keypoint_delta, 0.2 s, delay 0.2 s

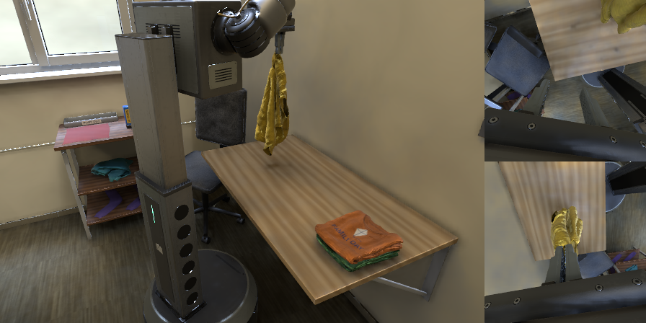R 150 167 1329, 1 100 0, -89 0 -45, 4. L -64 317 1511, 0 100 0, -5 0 -100, 50. Base. Camera 723, -1 45 89, 100 1 0

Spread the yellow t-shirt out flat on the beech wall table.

R500474499504500503496500499 L500474499500501501500501501 B500500500
